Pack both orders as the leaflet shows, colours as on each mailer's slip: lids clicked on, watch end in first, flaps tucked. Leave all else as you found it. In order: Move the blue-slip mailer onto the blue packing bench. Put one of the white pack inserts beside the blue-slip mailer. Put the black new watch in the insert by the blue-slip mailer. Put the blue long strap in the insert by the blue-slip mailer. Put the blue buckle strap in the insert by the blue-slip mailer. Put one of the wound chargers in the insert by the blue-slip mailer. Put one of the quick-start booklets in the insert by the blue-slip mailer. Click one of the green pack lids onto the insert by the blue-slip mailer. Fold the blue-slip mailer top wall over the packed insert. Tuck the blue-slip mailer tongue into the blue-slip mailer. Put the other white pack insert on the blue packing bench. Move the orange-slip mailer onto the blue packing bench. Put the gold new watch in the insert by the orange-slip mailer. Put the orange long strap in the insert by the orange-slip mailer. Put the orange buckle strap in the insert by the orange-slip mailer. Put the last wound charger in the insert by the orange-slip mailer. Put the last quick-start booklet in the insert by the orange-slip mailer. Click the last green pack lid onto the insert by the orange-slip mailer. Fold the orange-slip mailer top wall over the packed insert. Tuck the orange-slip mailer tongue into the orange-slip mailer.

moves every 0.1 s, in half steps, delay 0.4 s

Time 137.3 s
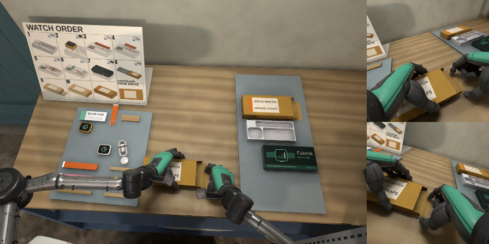C562 R510722310459591508518500598035t515514624i515582625m506544574r490540567l479539560e583663222 L487719319547588493484500401085t515506624i521406625m504407625r488408621l472401605e375677293

hold
Ri500501500
R502500504498498499500 L502502504
R513500517499494495500 L513502521
R523500532498488492500 L527502541
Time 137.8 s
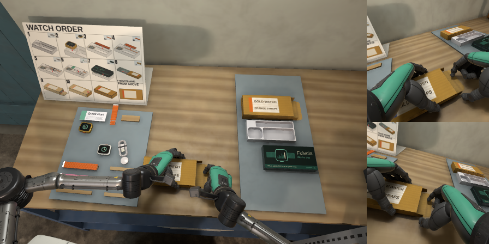C562 R508720310461591512528500596034t515513624i515579625m506544574r490540567l479539560e583664224 L487719319547588493484500401085t515506624i521406625m504407625r488408622l472401605e375677293

R527500537497486489500 L533504551e536494514
R529500537497486489500 L531504550
R529502537497486489500e498500520 L519504532
R526500536499488490500
R515498522501492494500
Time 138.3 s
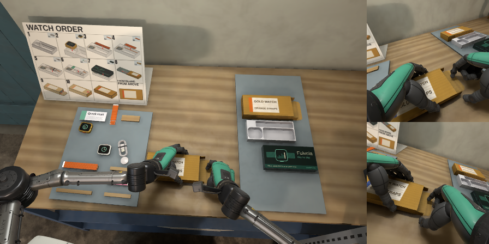C562 R512720314464593508522500598034t515513624i515580625m506544574r490540567l479539560e583665225 L491719324547588492484500401085t515507624i521406625m504407625r488408622l472401605e378677294

hold
R502500501500500500500
hold
hold
R498500496501506505500 Lt499461500r500507500
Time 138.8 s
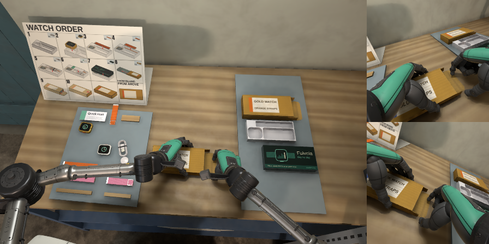C562 R518720321471596503512500599034t515513624i515580625m506544574r490540567l479539560e583665230 L494719329547588493484500401085t515507624i521407625m504407625r488408622l472401605e383676296

R495500493502512513500
R494500490503514515500
R492502491503516515500
R490502497501522510500
R488500505501528503500
R491498516502522501500
